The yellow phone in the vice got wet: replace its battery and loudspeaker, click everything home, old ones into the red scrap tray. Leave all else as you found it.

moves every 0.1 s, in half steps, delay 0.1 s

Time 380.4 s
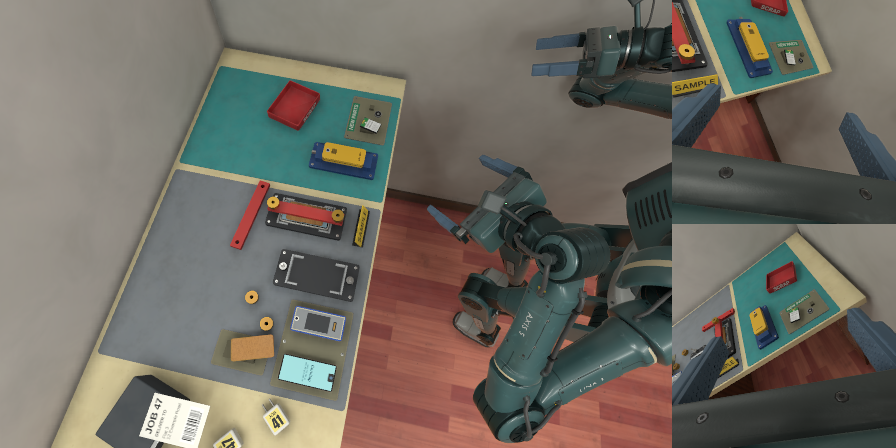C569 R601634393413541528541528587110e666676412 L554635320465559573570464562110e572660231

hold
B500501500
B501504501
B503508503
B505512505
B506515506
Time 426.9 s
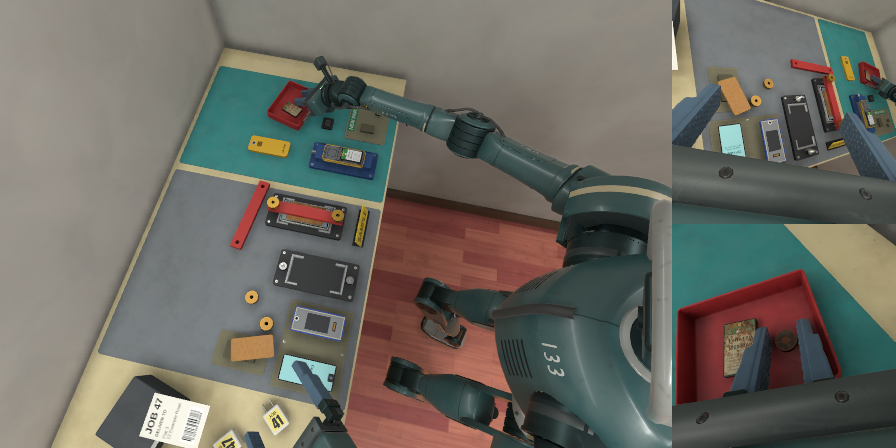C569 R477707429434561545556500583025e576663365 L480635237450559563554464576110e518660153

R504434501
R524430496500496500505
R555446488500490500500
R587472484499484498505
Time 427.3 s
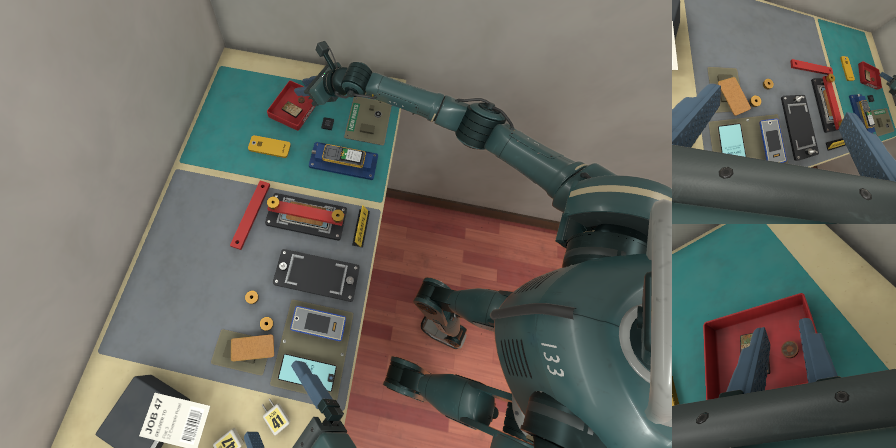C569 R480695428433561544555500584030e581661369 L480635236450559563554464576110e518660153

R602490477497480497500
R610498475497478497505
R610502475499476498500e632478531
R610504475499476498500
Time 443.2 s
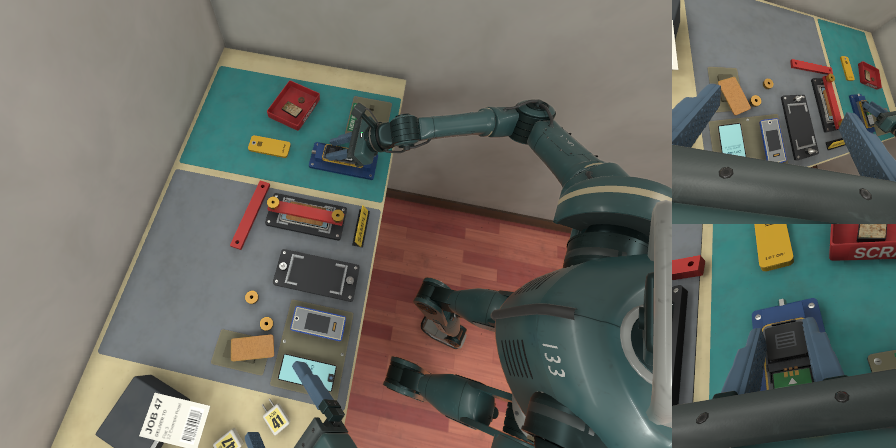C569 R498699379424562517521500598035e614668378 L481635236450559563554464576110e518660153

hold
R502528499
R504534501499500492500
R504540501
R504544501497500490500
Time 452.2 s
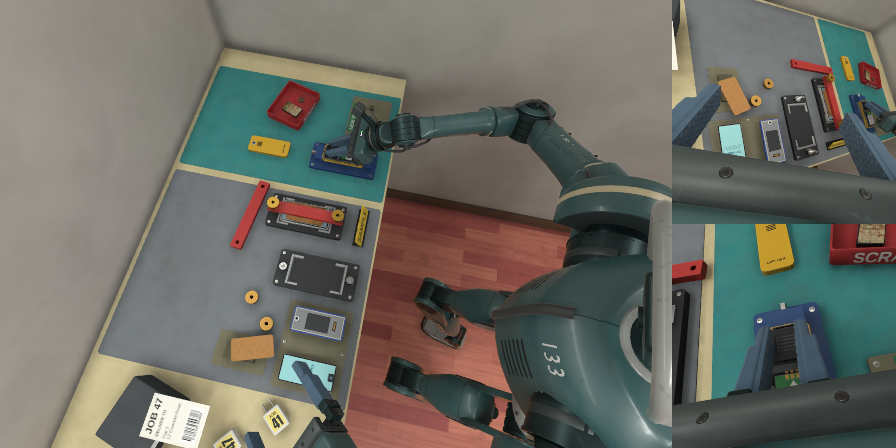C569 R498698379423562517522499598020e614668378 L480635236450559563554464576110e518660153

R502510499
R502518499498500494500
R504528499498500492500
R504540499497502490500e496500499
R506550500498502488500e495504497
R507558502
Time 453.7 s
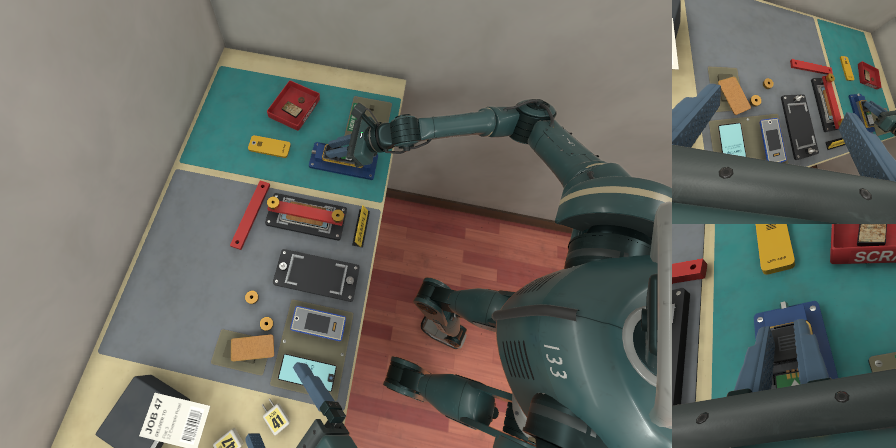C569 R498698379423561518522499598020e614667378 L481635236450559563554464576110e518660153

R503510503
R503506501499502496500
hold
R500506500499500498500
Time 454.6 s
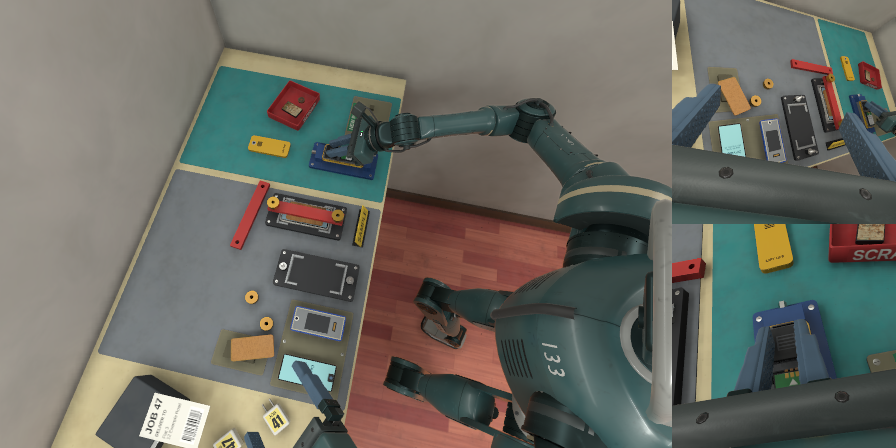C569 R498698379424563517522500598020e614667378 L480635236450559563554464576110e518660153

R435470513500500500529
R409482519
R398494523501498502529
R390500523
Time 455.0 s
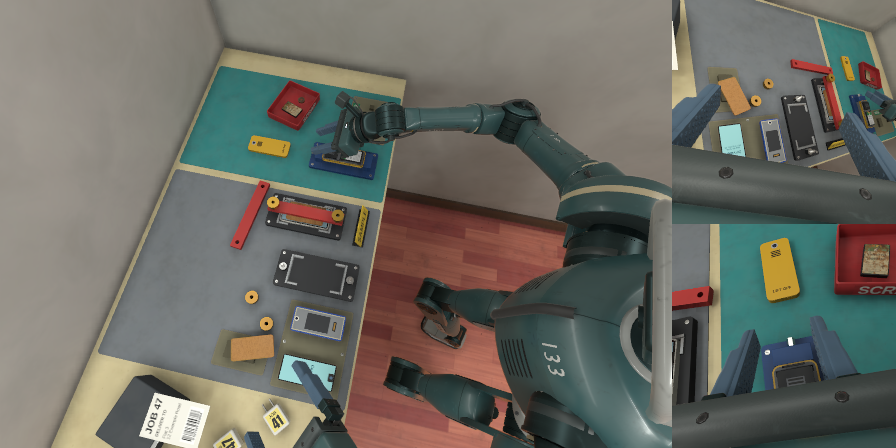C569 R487692382424563517522500597052e602667376 L480635236450559563554464576110e518660153

R392502523
R394506522502500499500
R406516520
R435536515
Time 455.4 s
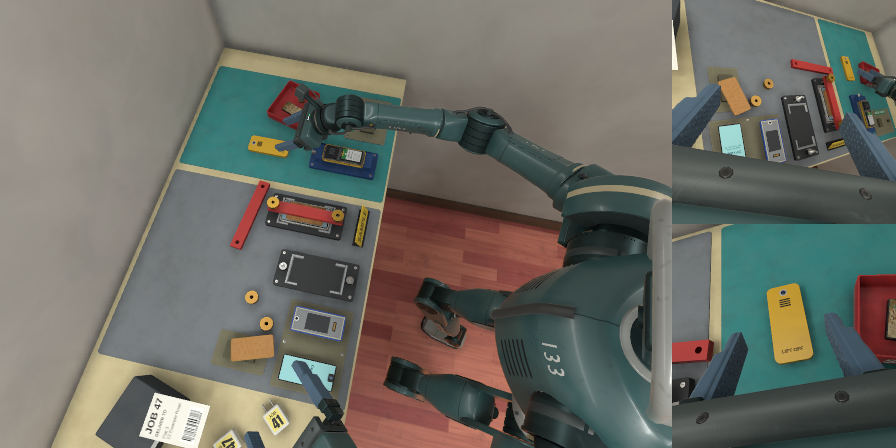C569 R465693387424563517521500598072e580664367 L480635237450559563554465576110e518660153

R467552509
R487546506
R496530501
hold
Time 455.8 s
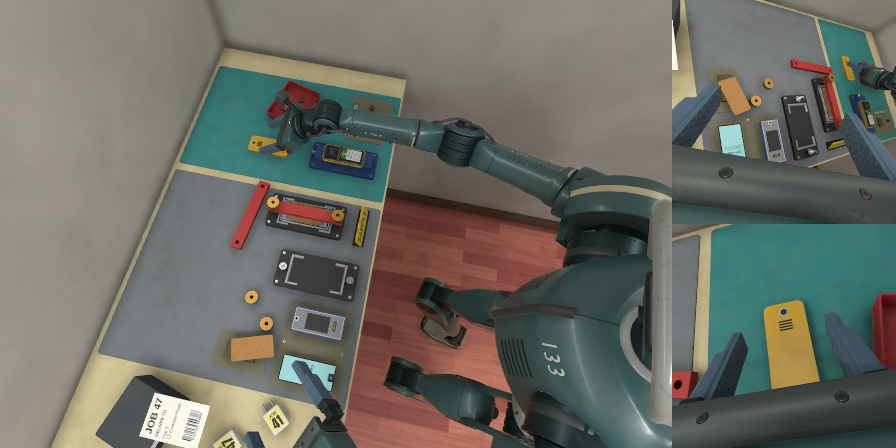C569 R455701389424563517522500598072e569663359 L480635237450559563554465576110e518660153

hold
R501500502
hold
R500502500500500500488
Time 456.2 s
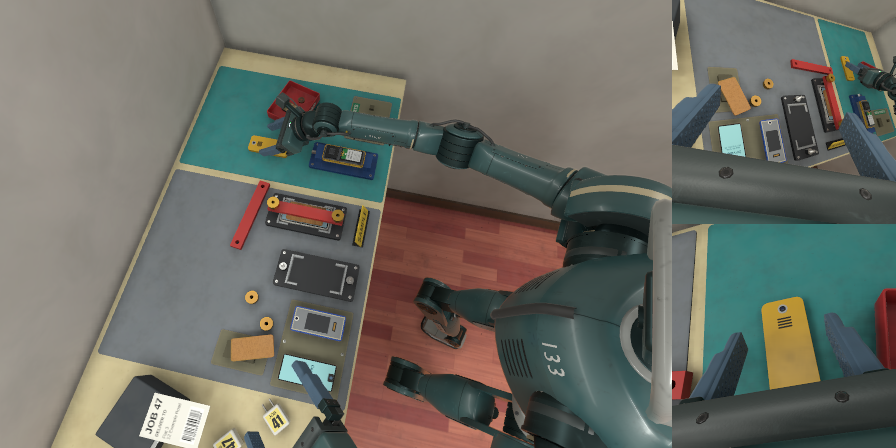C569 R455702389424562517522499598072e569664358 L480635236450559563554464576110e518660153

R500508500
R500516500
R500522500
R500522500499500503500
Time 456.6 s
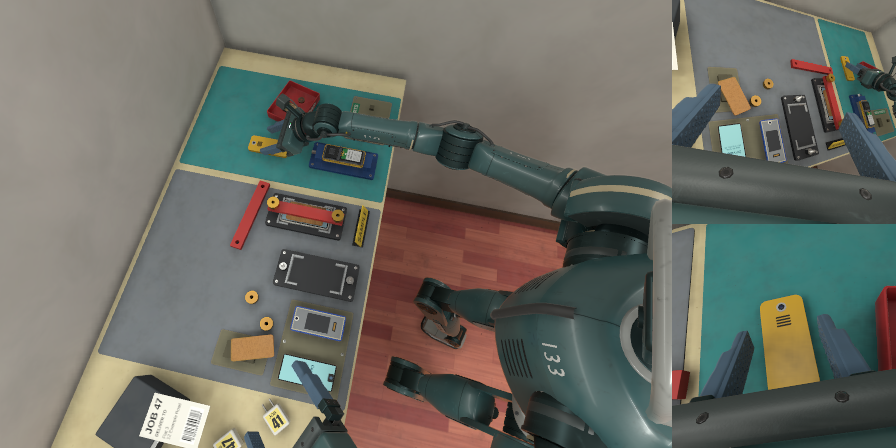C569 R455704389424562517522499598060e569664358 L480635237450559563554464576110e518660153

R500518500
R500514500
hold
hold
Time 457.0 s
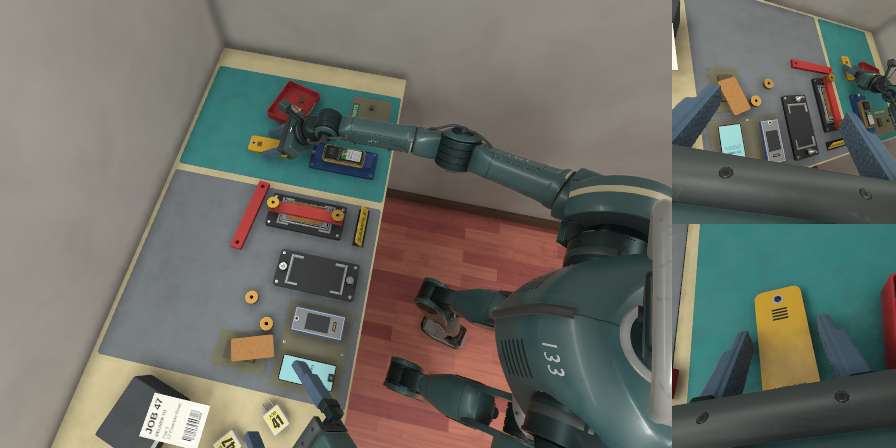C569 R455708389423562517522500598060e568665357 L480635237450559563554464576110e518660153

R500500500
R500500500500500500460
R500500500500500500460
R500500500500500500460
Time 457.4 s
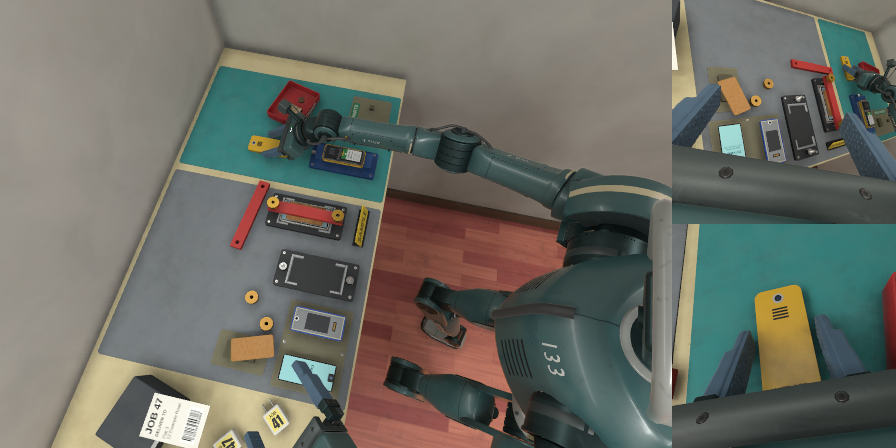C569 R455708389423562517522500598051e568665356 L480635237450559563554464576110e518660153

R500500500500500500460
R500500500500500500490
R500500500500500500490
R500500500500500500490
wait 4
R500488500
R500472500
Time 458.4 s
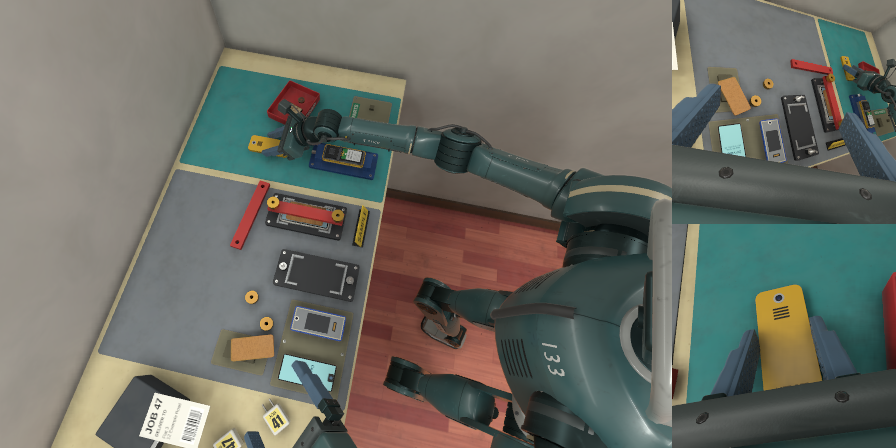C569 R455708389423562517522500598047e568665356 L480635237450559563554464576110e518660153

R503444501
R512428498
R544436492
R577458484
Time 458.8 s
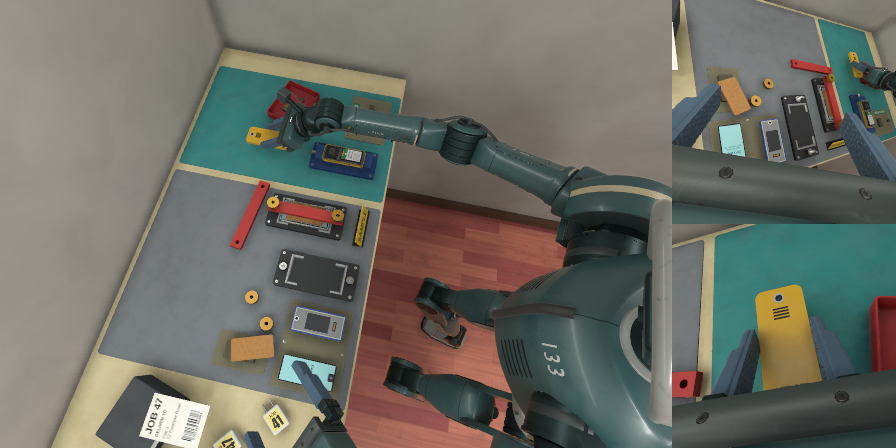C569 R457696388423562517522500598047e571663360 L480635236450559563554464576110e518660153

R601484480
R608494477
R612502476499500498500
R610502475
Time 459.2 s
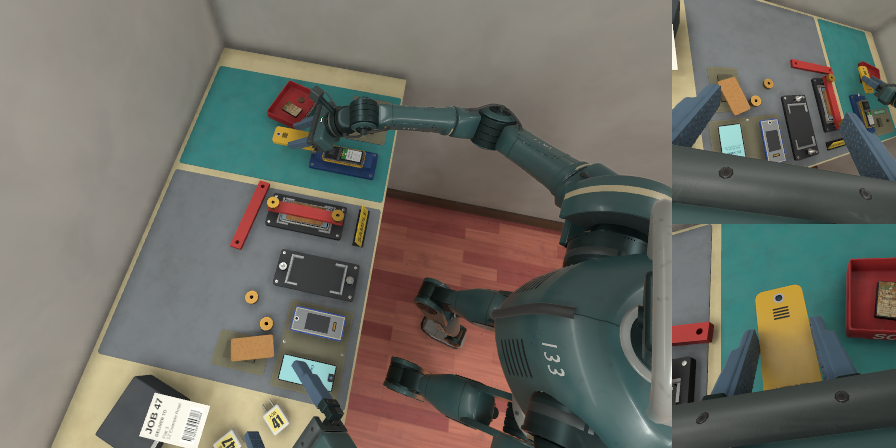C569 R477692384423561517522500598047e591666372 L480635237450559563554464576110e518660153

R612504474e607488533
R608504476
R591512481
R567520487
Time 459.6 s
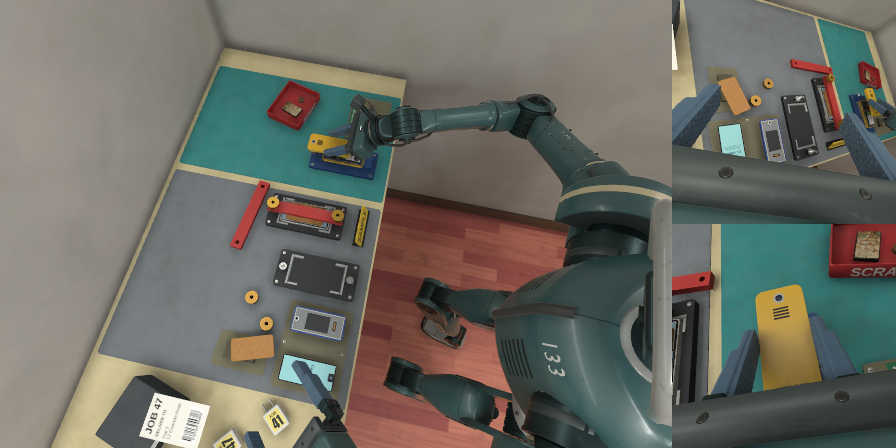C569 R500692379423562518522499598047e613665379 L480635237450559563554464576110e518660153

R537524492
R513520496
R502512499
hold
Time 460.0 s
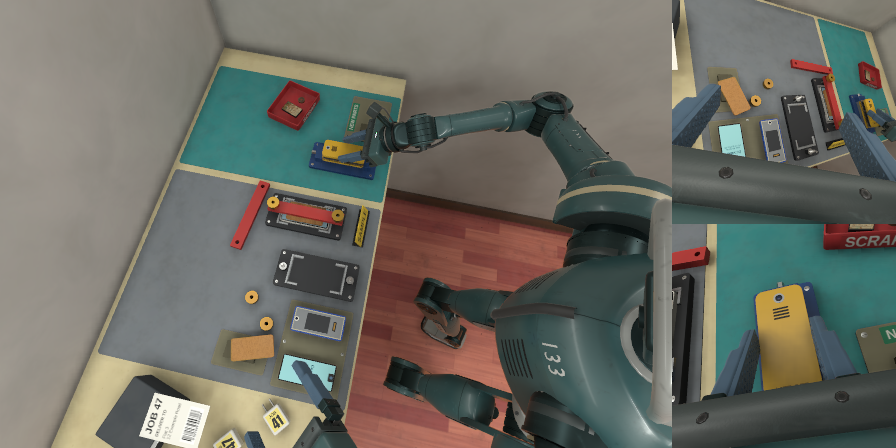C569 R506696377424562517522500598047e622663380 L480635237450559563554464576110e518660153

hold
hold
R500504500
R500508500
R499512498
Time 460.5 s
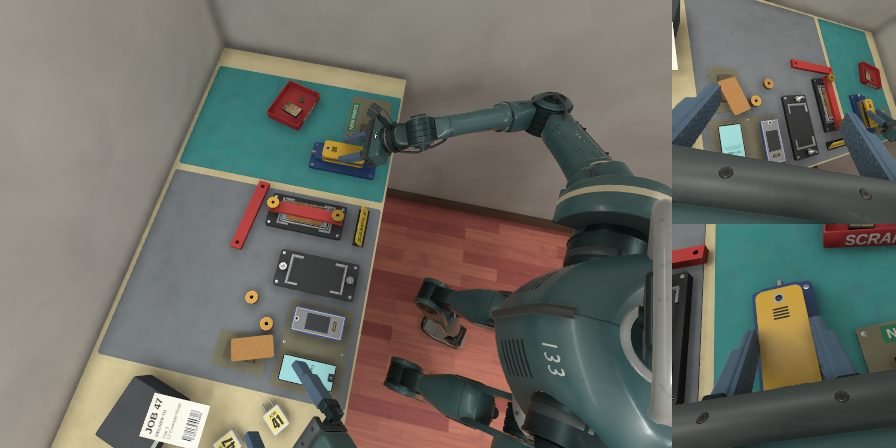C569 R507697377424562517522500598047e622664380 L480635237450559563554464576110e518660153

R497512499
R500510500
R500508500
R500506500
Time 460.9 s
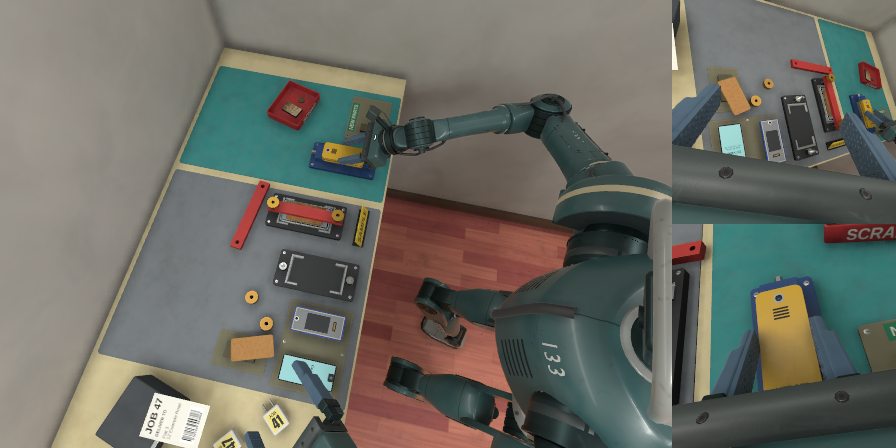C569 R506699377423562517521499598047e622665380 L480635237450559563554464576110e518660153

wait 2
R500510500
R500516500499500496500
R502520499
R502522499
hold
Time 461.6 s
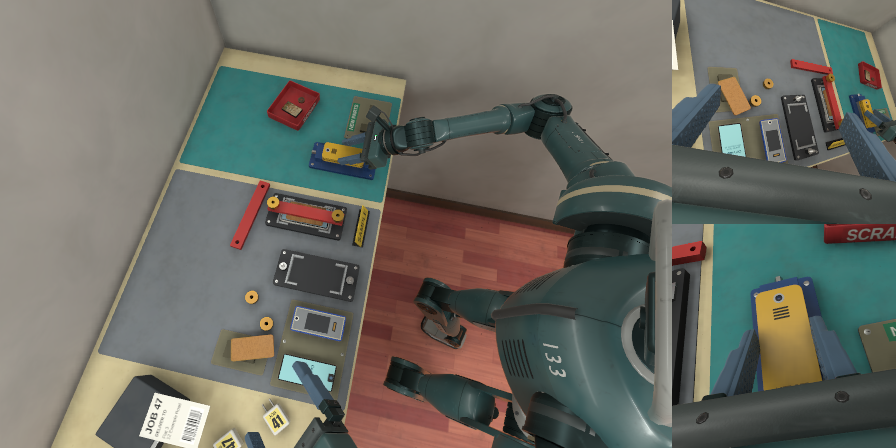C569 R506699377423562517521499598047e622665379 L481635236450559563554464576110e518660153

hold
R502530499498500492500
R502536499497500490500
R502540499
R502542499497500490500
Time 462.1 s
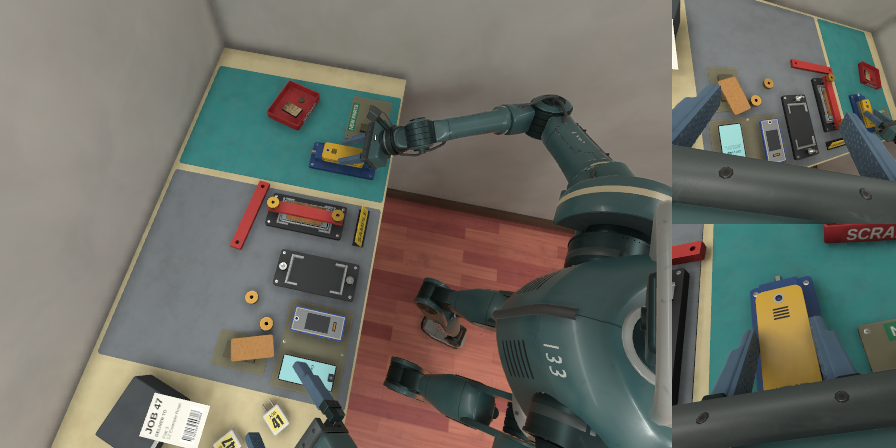C569 R506699377423562517521500598047e622665379 L481635236450559563554464576110e518660153

R502544499
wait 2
R501536497
R501528497498500492500
R499516498499500496500
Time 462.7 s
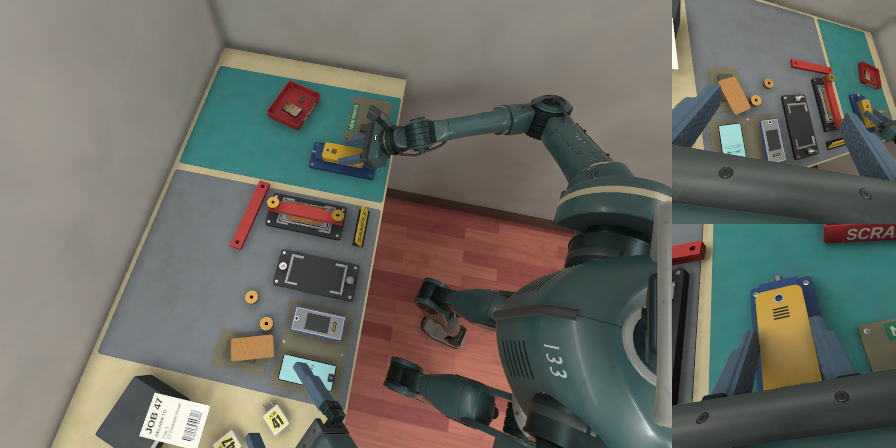C569 R506699377423562517521499598047e622665379 L481635236450559563554464576110e518660153

R499504498499500498500
R497498499
R497494499
R497494499500500500500
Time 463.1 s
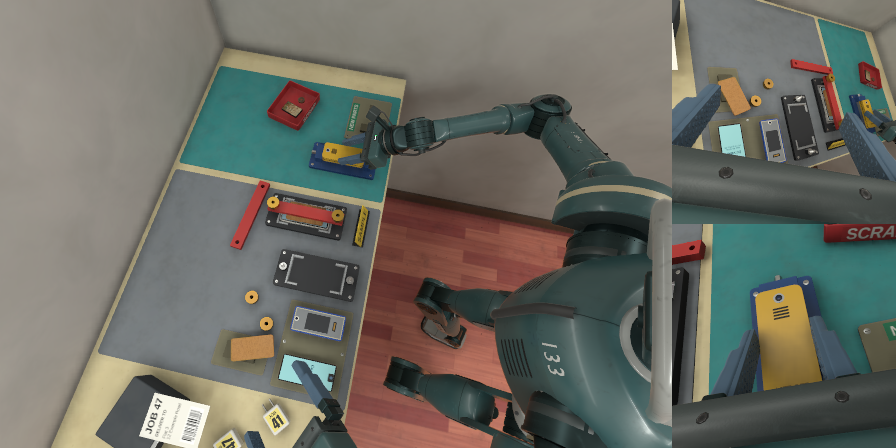C569 R506699377424562517521500598047e622665379 L480635237450559563554464576110e518660153

hold
hold
R497494499501500502512
hold
R500498500
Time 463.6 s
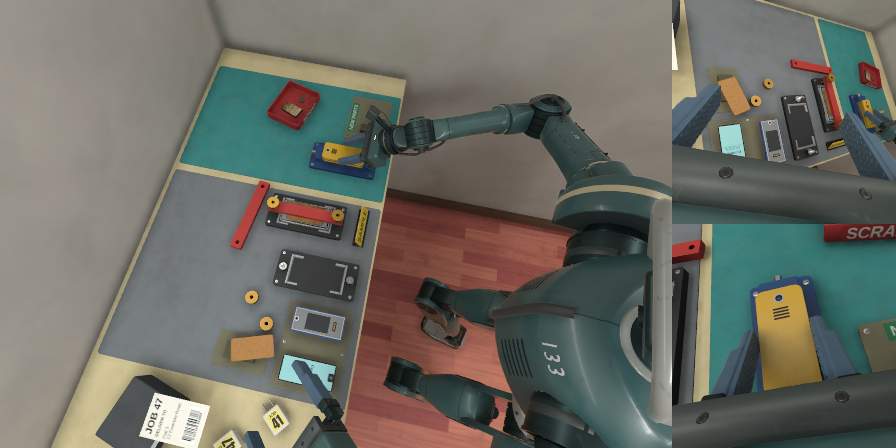C569 R506699377423562517521500598052e622665379 L480635237450559563554464576110e518660153

hold
R503498501
R503490501
R501476502500500500506
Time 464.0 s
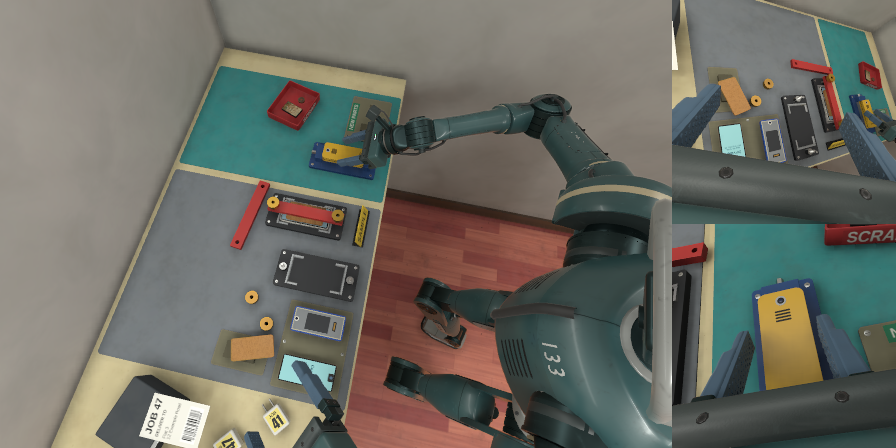C569 R506698377423562517521499598059e622665379 L480635236450559563554464576110e518660153

R502452499
R506432498500500500524
R510428499e504468511
R512438498500500500517e506468511
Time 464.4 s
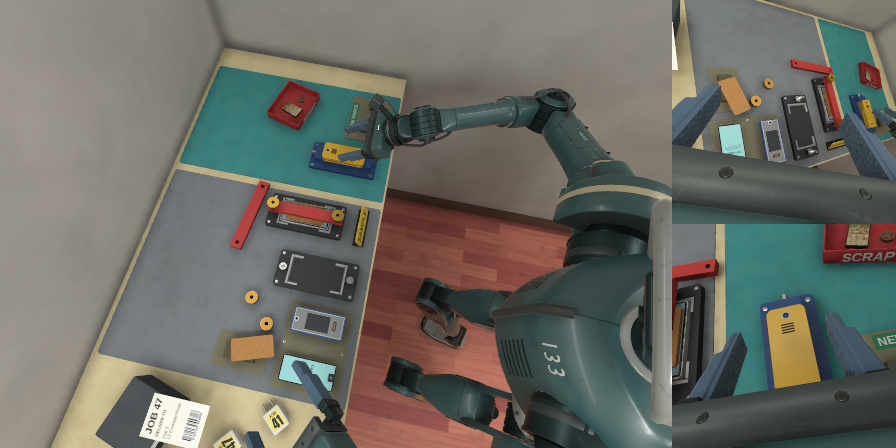C569 R507687377423562517522499598078e622662381 L480635236450559563554464576110e518660153

R510458499
R506478498
R502492499
hold
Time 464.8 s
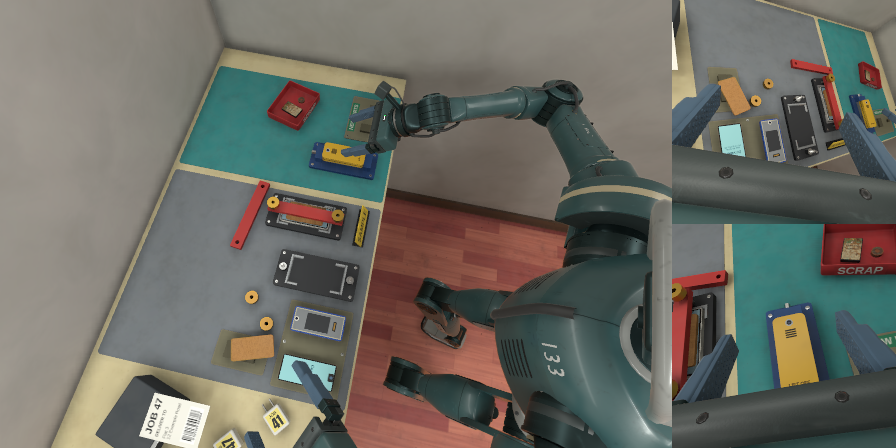C569 R509679376423562517522500598090e623657382 L480635237450559563554464576110e518660153

hold
hold
hold
hold
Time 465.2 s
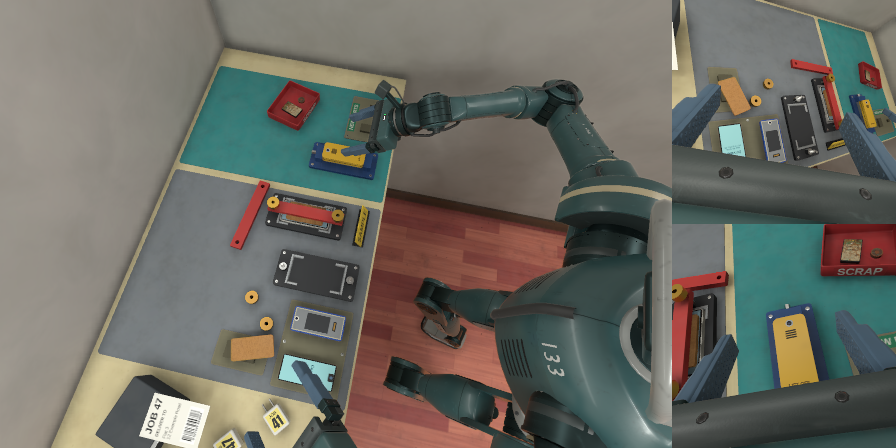C569 R509679377423562517522500598090e623657382 L480635237450559563554464576110e518660153

hold
hold
hold
hold
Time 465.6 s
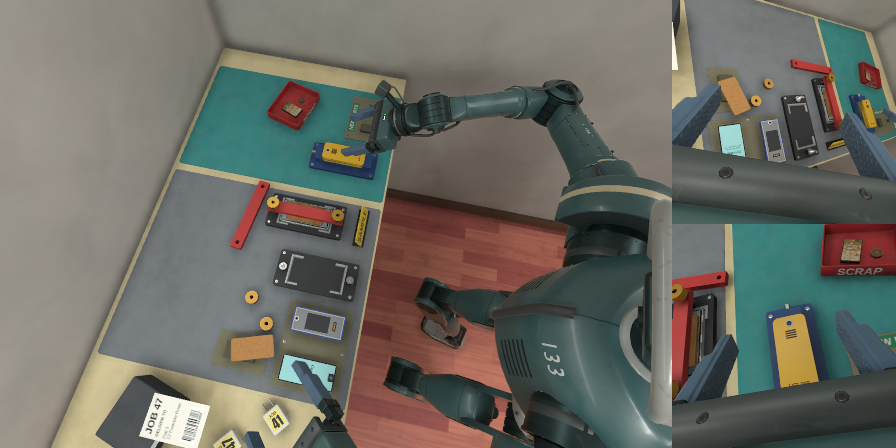C569 R509679377423562517522500598090e623657382 L480635237450559563554464576110e518660153

done
